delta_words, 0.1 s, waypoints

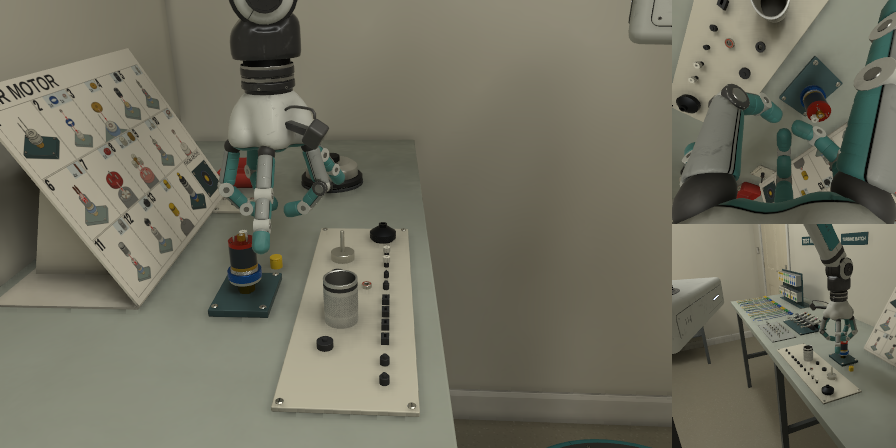R -79 259 649, 0 100 0, -94 0 35, 18, tips 0 -17 133, 113 -36 129, 10 13 133, -10 13 133, -112 -37 129. Camera 1212, -1 39 92, 100 3 0

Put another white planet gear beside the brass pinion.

R right 100 down 30 away 30 ccw 4 open 1t500500500i500500501m500500500r500500500l500501500
